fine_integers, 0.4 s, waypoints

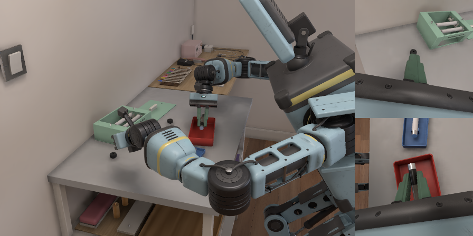R 446 -150 71, 0 56 -83, 100 -1 0, 14. L 704 109 120, 58 -64 -51, -74 -67 0, 0. Base. Camera 381 1090 683, 12 -90 -43, -99 -13 0
44637,-14994,7115,-18873,-18722,-5782,1441,70384,10865,12045,22159,-9845,12717,0,0,0,0

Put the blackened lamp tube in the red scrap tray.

44687,-15578,2084,-18909,-18687,-5785,42,70389,10872,12038,22160,-9844,12718,0,-2,-4,0
